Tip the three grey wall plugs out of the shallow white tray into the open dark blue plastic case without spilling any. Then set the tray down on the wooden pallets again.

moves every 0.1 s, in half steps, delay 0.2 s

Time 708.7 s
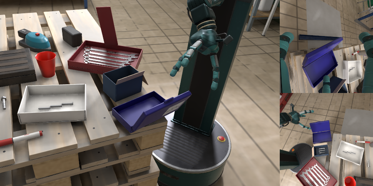C536 R549613428461565434408469524148t500416653i573542653m427542653e589567527

hold
R488500498500504500500t500506500i495497500m505497500
R471500497497510499500t500512500i490494500m510494500
R443500493495520498500t500511500i490494500m510494500
R418502490492528497500t500508500i491495500m509495500
R401504491490534498500t500506500i491495500m509495500
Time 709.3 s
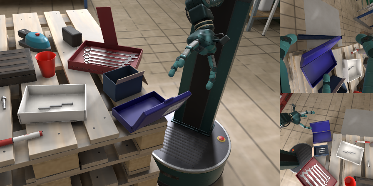C536 R543613428457564436410470531130t500427653i563537653m437537653e589567524

R397506491490536498500t500505500i491495500m509495500
R397510491492536497500t500506500i491495500m509495500
R398514490492534497500t500507500i491495500m509495500
R399522492493534499500t500508500i490494500m510494500
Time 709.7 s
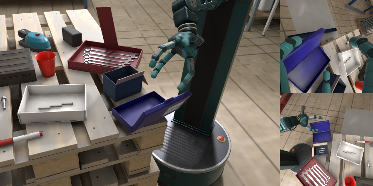C536 R522614426444561444420475554109t500434653i553530653m447530653e584568516

R402528493496534500500t500508500i490494500m510494500
R404532492496532500500t500508500i490494500m510494500
R404536492496532500500t500508500i490494500m510494500
R404538492497534497500t500508500i489494500m511494500
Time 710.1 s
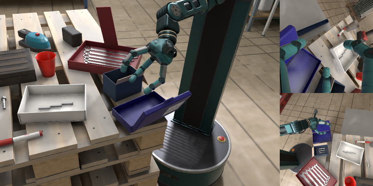C536 R500619425432560457435479573084t500445653i541524653m459524653e575568507

R404538492498534496500t500510500i489494500m511494500
R417530493499528498500t500512500i489493500m511493500
R438520497499522498500t500512500i489493500m511493500
R464512502499514498500t500513499i489494499m511494499
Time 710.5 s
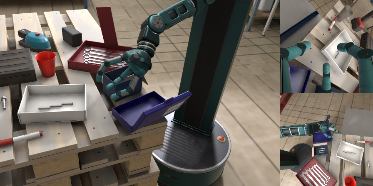C536 R480627424425560472453481586055t500457653i528516653m472516653e561564496

R487504501t500513499i494497499m506497499
R500500500t500513500i496497500m504497500
Rt500511500
Rt500505498i490494496m510494496
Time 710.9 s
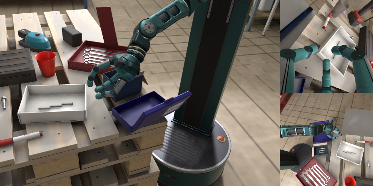C536 R476628424424561476458482589030t500474652i519511652m481511652e557563492

Rt500502500i499499500m501499500
Rt500504499i496497498m504497498
Rt500500501i504502502m496502502
Rt500501501
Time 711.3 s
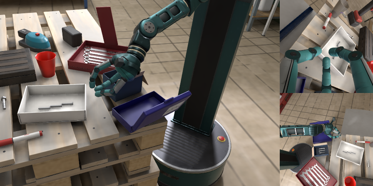C536 R476628424424561476458482589018t500480652i514508651m486508651e557563493

Ri503502501e503512503
Re507522506
Re509526505
Re507526506
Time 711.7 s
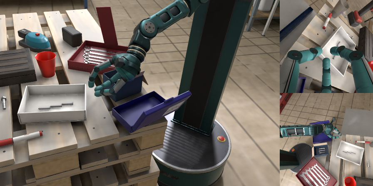C536 R476628424424561476458482589022t500481653i516509652m484509653e558565493

R500498500e507528506
Re509532507
Re507534506
Re507538506
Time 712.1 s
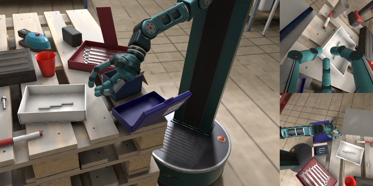C536 R476628424424561476458482589022t500481653i517510652m483510653e560571495

Re507540506
Re507544506
Re506544504
Re503544503
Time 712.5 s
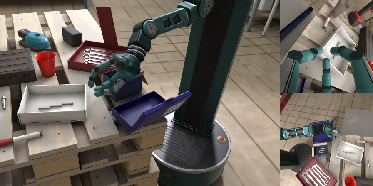C536 R476628424424561476458482589022t500481653i517510652m483510653e561579496

Re503544501
Re503544501
Re500544500
Re499542498
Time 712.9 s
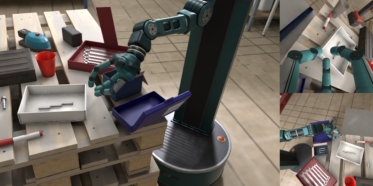C536 R476628424424561476458482589022t500481653i517510652m483510653e562588496

Re498542496
Re497542497
Re496542495
Re496540495
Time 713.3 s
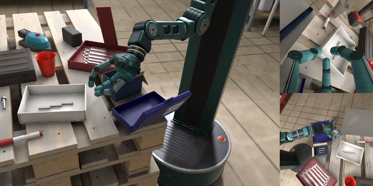C536 R476628424424561476458482589022t500481653i517510652m483510653e562597496

Re493540494
Re492540492
Re492540492
Re492538492
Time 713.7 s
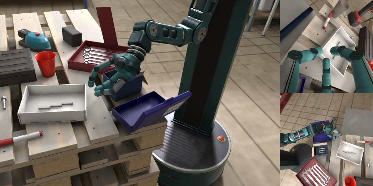C536 R476628424424561476458482589022t500481653i517510652m483510653e561606495

Re492538490
R500500500e489538489
Re489536489
Re490530491
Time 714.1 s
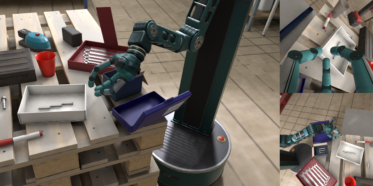C536 R476628424424561476458482589022t500481653i517510652m483510653e559614493

Re492524492
Re492518492
R500502500e495516493
Re496512495
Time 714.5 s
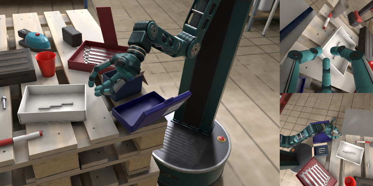C536 R476628424424561476458482589022t500481653i517510652m483510653e557619492

hold
Re497506497
hold
hold
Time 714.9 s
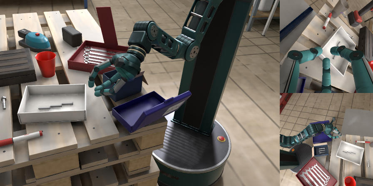C536 R476628424424561476458482589022t500481653i517510652m483510653e556621491

hold
hold
R479504496500508500500
R452506494497516499500
R422508489496526500500
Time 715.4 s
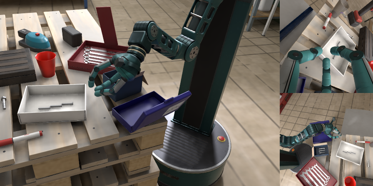C536 R475628424424561477458482589022t500481653i517510652m483510653e555621490

R402512488495532498500
R399526486495534498500
R407542489495532498500
R431548496496524500500
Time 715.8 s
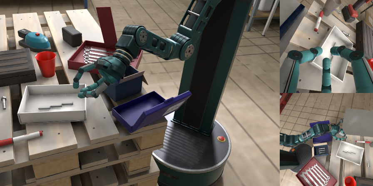C536 R458630422421561490477485596022t500481653i517510652m483510653e545615483

R457542500496516500500
R481528501
R496510500498502501500
hold
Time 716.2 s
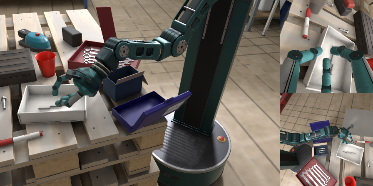C536 R445640421421562501492488599022t500481653i517510652m483510653e540610479

hold
R480514499
R462530498
R462544498
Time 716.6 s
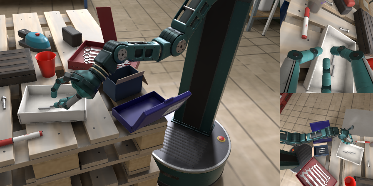C536 R445640421421561501492488599022t500481653i517510652m483510653e539609479

R475552497
R486552497
R494548496
R498536496
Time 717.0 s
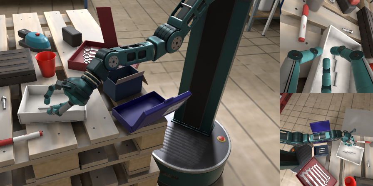C536 R438650421421562501492488599022t500481653i517510652m483510653e534605477

R501524497
R501512497
hold
hold
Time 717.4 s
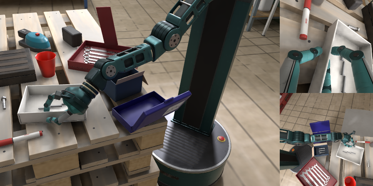C536 R438657420421561501492488599022t500481653i517510652m484509653e533603476

Rt500512499
R500502500t500522490
Rt500525485
Rt500525481
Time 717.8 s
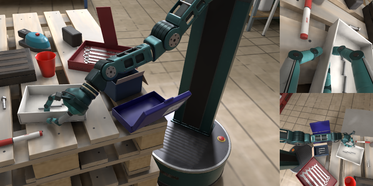C536 R438657420421562501492488599017t500488652i517510652m484509653e532603476

Rt500524480
Rt500524480i498499500
Rm499501500
hold
Ri497499499
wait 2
R502486499
R505468496500500500500
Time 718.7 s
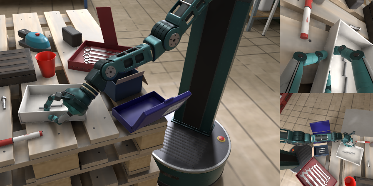C536 R438657420421562501492488599013t500494648i518510653m484509652e532602476

R516436487501498497500
R535412479504498494500
R561408475506496489500t500521483i494496498m502499499
R580420474506494482500i493496497m503498498
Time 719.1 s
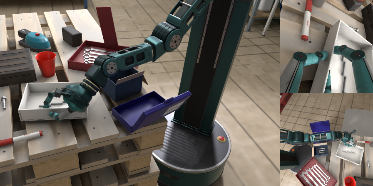C536 R440649418423564501491488599015t500496647i520511653m482510653e535605476

R588432472507494475500
R588438472509494470500i492496497m504499499
R583444476510494468500i492496497m504499499
R575450482507494465500
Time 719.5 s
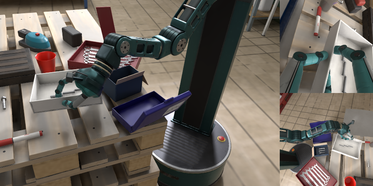C536 R457633413433574500485486598015t500496647i520511653m482510652e539606473

R567456485507494465500
R559458486505494465500
R558462489501494465500
R559462491499494466500
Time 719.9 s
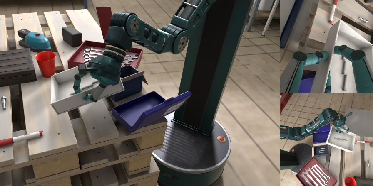C536 R473624409453588501477486596015t500496647i519511653m482510653e537600467

R559462495495494467500
R560462499489494468500
R561464505481496471500
R560466510475498476500
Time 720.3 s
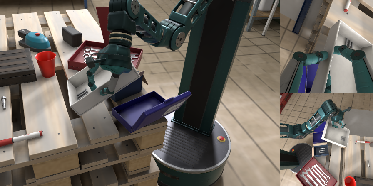C536 R485617407474597496471496596015t500496647i519511653m482510653e534597466

R559468517470500480500
R557470522468500481500
R552474526466502481500
R547478530465502482500
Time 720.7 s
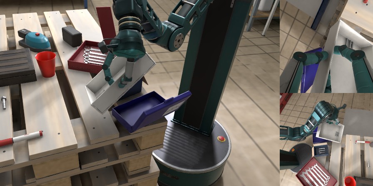C536 R498611409490597477471519594015t500496647i519511653m482510653e536603473

R544482534466504480500
R540486535468504481500
R530490531475502482500
R521494524483502485500
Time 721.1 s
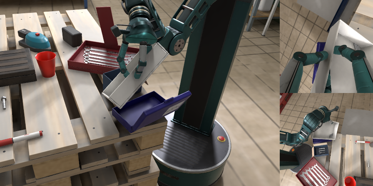C536 R508606415502588453477546586015t500496647i519511653m482510653e541613485

R510496513
R504500505497500497500
hold
R500500500502500499500
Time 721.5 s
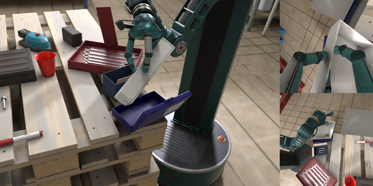C536 R512605419507582444482557580015t500496647i519511653m482510653e543616490

hold
hold
R502500510496500495500
R505500522491500489500
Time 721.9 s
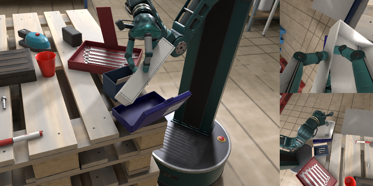C536 R512605419508582444483557580015t500496647i519511653m482510653e543616490

R508502536485498478500
R511504543483498470500
R510508546484498466500
R509512542486496465500
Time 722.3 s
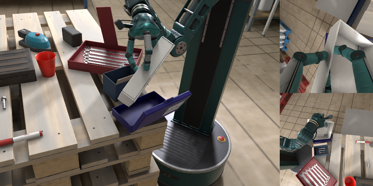C536 R514606424517576437489565575015t500496647i519511653m482510653e546619496

R506516541487496464500
R503520540489494463500
R498522538488492466500
R490520534489492468500
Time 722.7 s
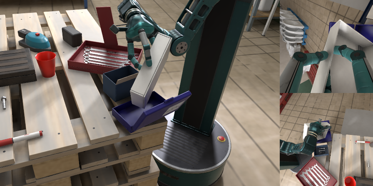C536 R516608433536561430505574567015t500496647i519511653m482510653e549622503

R484518528490494472500
R479514522490494476500
R478510515492496482500
R479508511494498485500
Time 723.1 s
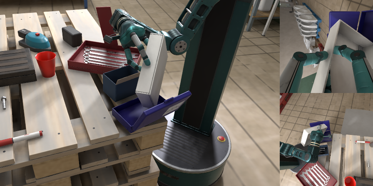C536 R514612439552545427519577561015t500496646i519511653m482511653e548621506

R480506510496500484500
R480506510496502484500
R480504508496504484500
R480504508496504484500
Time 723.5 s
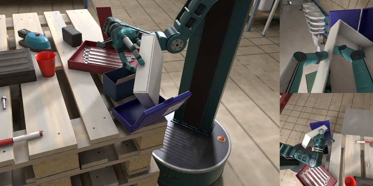C536 R510613442557535426527577557015t500496646i519511653m482511653e545620506

R482506508498506486500
R482506509498506486500
R483506511498506486500
R483504511497506486500
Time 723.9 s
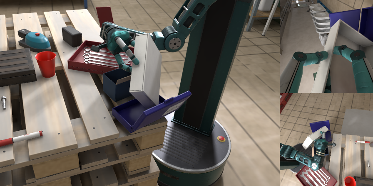C536 R506614443558526423537576554015t500496646i519511653m482511653e544620507

R484504509497506486500
R488504507497506488500
R493502505
hold
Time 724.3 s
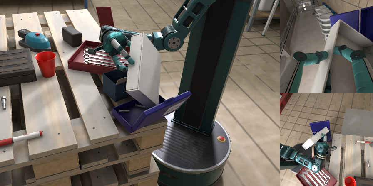C536 R503615445557518420547573550015t500496646i519511653m482511653e543619508

hold
hold
R500500500499500498500
R502488495501500502500
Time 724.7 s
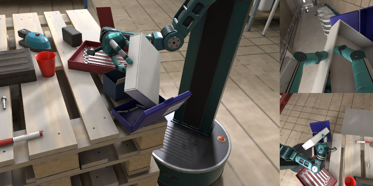C536 R502616446556517419548573549015t500496646i519511653m482511653e544619509

R507466484503502507500
R510440472507502517500
R515418457511504526500
R519416447513506531500
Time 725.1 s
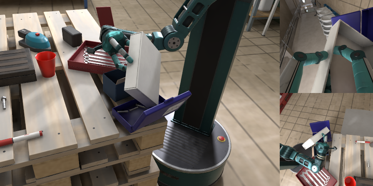C536 R503611443555521419546574550015t500496646i519511653m482511653e544620508

R519434442516508533500
R515464442518506534500
R512494445522504532500
R506510452524504531500
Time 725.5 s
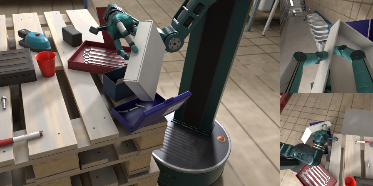C536 R506597432544541420530577556015t500496646i519511653m482511653e541618502

R500512459524504531500
R496508465524504531500
R493508468526504531500
R488508470526504531500
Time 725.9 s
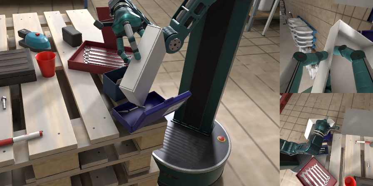C536 R506599423530563428514572569015t500496646i519511653m482511653e540615495

R484508472526502531500
R480510472526502531500
R473514470527504530500
R464516471527504530500
